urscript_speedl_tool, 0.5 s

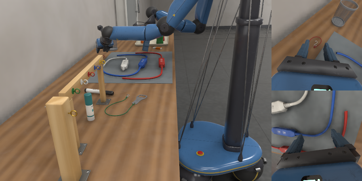R 43 358 1480, -22 95 -22, -4 22 97, 94. L -228 354 1491, -30 59 75, 93 3 36, 50. Base. Camera 409, -2 40 92, 100 5 0

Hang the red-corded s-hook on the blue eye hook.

speedl(in_tool([0.000, 0.000, 0.000, 0.00, 0.00, 0.00]), a=5) # right
rq_move(0) # right
speedl(in_tool([0.006, -0.010, 0.017, 0.03, 0.03, -0.09]), a=5) # left
rq_move(119) # left
set_base([0.000, 0.000, 0.000])
